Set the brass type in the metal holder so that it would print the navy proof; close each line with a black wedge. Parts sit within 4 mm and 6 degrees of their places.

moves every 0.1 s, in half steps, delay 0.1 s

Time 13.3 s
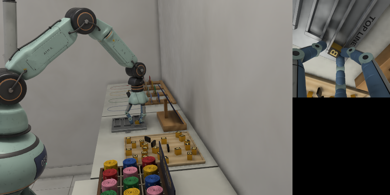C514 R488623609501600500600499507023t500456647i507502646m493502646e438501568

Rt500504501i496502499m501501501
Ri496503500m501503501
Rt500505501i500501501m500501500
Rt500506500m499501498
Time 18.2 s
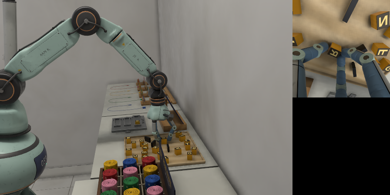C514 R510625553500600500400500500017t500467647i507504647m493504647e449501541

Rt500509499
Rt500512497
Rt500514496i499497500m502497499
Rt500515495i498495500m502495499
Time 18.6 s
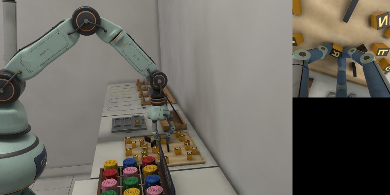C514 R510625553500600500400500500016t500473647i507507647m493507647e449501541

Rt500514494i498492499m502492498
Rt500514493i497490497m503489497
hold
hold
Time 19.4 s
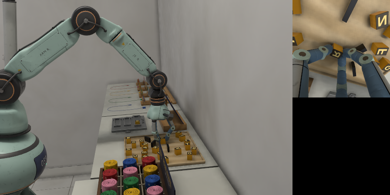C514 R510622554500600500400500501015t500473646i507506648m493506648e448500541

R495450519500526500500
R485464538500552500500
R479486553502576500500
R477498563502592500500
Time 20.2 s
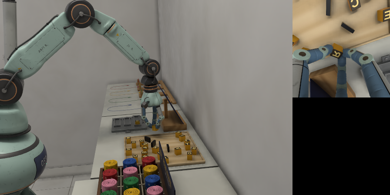C514 R503615574500600500447500585015t500473646i507506648m493506648e442495550

R474500569500600500500
R475498567500598502500
R475500567502598502500
R475500567502600500500
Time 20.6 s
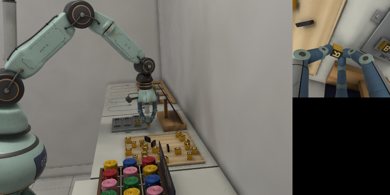C514 R497615588500600500518500598015t500473646i507506648m493506648e439495557

R475500567502600500500
R475498567502600502500
R475498565502598502500
R475500563500594500500
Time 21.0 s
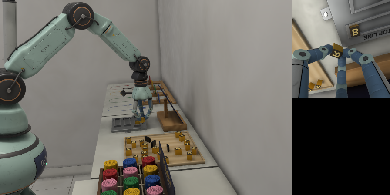C514 R491615605499600501585500553015t500473646i507506648m493506648e437497564

R478500557500586500500
R485502542502562500500
R492504523502534500500
R496502510500516500500
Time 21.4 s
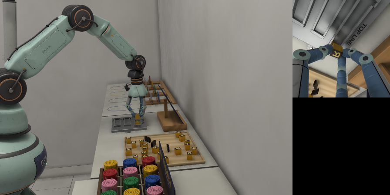C514 R487616614500600501599500511015t500473646i507506648m493506648e435498569

hold
hold
hold
R500510500501498496500
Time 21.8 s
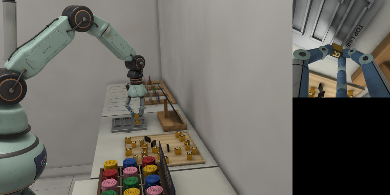C514 R487616614500600500600500506015t500473646i507506648m493506648e435499569

R498518500501496492500
R498522500
R500520500
R500518500
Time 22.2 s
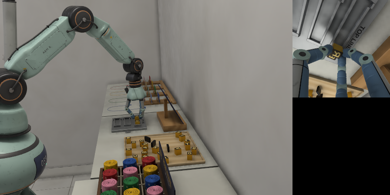C514 R487620614504600501600496508015t500473646i507506648m493506648e436500570

R502514500
R500514498
R500510498
R501506496
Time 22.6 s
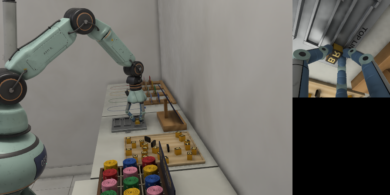C514 R487623614504600501600496508015t500473646i507506648m493506648e437501571

R501502494
Rt500501501i500497498m500497498
Ri500496497m500495497
Rt500503501i501495497m499495497
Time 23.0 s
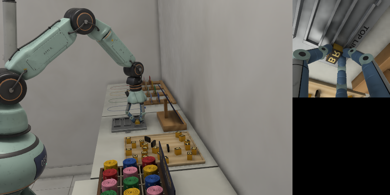C514 R487623614504600501600496508016t500470648i508505647m493505646e437501571

Rt500506498i500494496m500494496
Rt500509496i499494497m500493497
Rt500512494i498494498m501493499
hold
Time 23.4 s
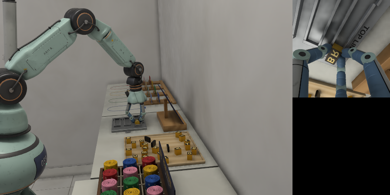C514 R487623614504600501600496508015t500471647i508504645m493504645e437501571

hold
Rt500504499i499500501m500500501
Rt500503500i498500502
Rt500487499i496498501m501499501
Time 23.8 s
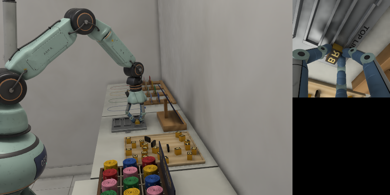C514 R487623614504600501600496508016t500470647i508505648m493506647e437501571

Rt500484498m501497500
Rt500485498i496496499m502495500
Rt500496500i496495497m501498499
Rt500504501i497495496m501499499
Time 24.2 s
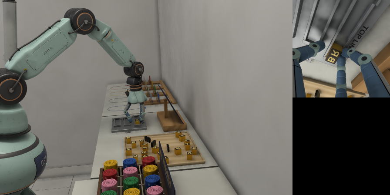C514 R487623614504600501600496508025t500455645i506504648m493504648e437501571

Rt500506501i501498497
Ri503499498
Ri503500498m501499499
Rm500499498
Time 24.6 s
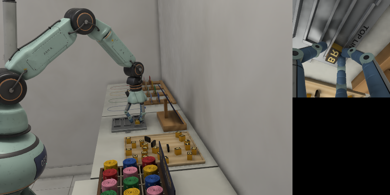C514 R487623613504600501600496508022t500461646i508504646m493505647e437501571

Ri499500500m500498497
Ri498500501m500497497
Ri494499500
Ri492497499m499496500
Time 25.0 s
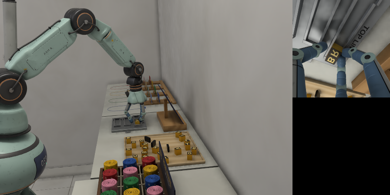C514 R487623613504600501600496508021t500461646i507505646m493504645e437501571

Ri494498500m500496502
Ri499499500m503495501
Ri501500499m505496500
R502500498i501500499m505497500
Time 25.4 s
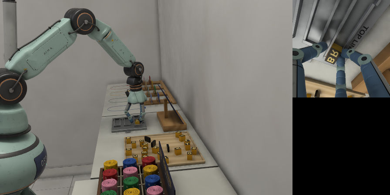C514 R487623614504600501600496508020t500461646i506504647m493503648e437501571

R504494499m505498498
R504484499t500501500m502499498
R512476488500498500500m500501498
R523476469500494500500i499500499m499501499
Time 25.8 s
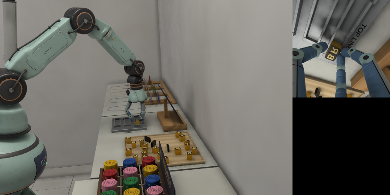C514 R489620612504600501600496509020t500462646i508504647m494502647e437500569

R536484445500488500500m499502500
R542492422498484502500
R542498410498482502500m500501500
R538500407500480502500
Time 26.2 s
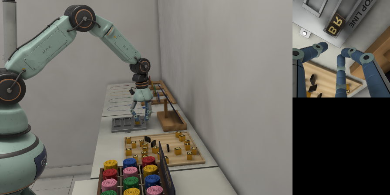C514 R497618597503600501598497519021t500462646i508504647m493504647e440498561

R540500409500480502500
R548500409498482502500i499500500
R564502409498482502500
R582500410498480500500
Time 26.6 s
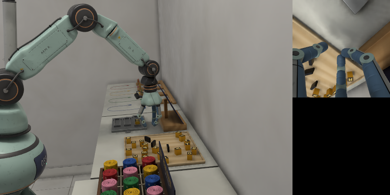C514 R508618578501600501594499533021t500462646i508504647m493504647e445499552

R603502416498480500500
R626506424498482502500
R613510444500488502500
R577512466500492500500
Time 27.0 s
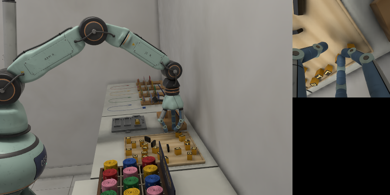C514 R531619562499600501589501545021t500462646i508504647m493504647e457516544

R539508484
R513502496
hold
hold
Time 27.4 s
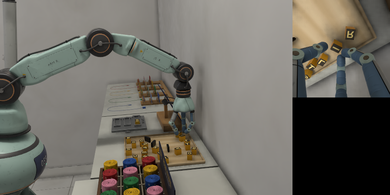C514 R536620559499600500588500547021t500462646i508504647m493504647e459521543

R500502500
R502508500
R502516500
R502520500
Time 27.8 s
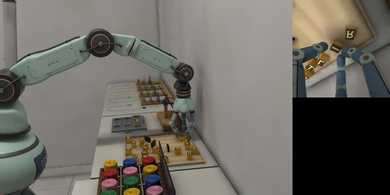C514 R537622559500600500589500547021t500462646i508504647m493504647e459522544

R500520500
R500516500
R500510500
hold
